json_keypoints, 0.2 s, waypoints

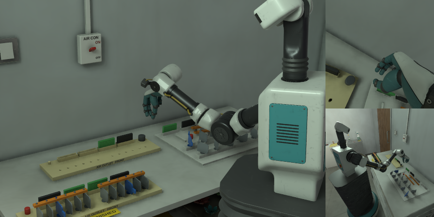R 641 -419 109, 3 2 -100, 83 -56 1, 18, tips 16 30 124, 24 63 125, 6 63 125, -10 40 66, -22 39 60. Base. Camera -167 1217 822, 39 -85 -35, -90 -43 2
{"arm": {"points": [637.2, -421.1, 228.7, 625.3, -408.0, 108.5, 656.5, -429.2, 109.0], "thumb": [15.5, 30.2, 124.1], "index": [23.7, 62.9, 125.4], "middle": [6.1, 62.8, 125.2], "ring": [-9.9, 40.3, 65.9], "little": [-21.5, 38.7, 59.5]}, "base": [0.0, 0.0, 0.000]}

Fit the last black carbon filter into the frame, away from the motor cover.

{"arm": {"points": [584.1, -508.5, 216.3, 571.5, -500.2, 95.7, 604.4, -520.1, 97.1], "thumb": [15.5, 29.5, 124.2], "index": [24.3, 62.8, 125.4], "middle": [5.9, 62.9, 125.2], "ring": [-9.9, 40.4, 65.8], "little": [-21.0, 39.0, 59.6]}, "base": [0.0, 0.2, 0.000]}
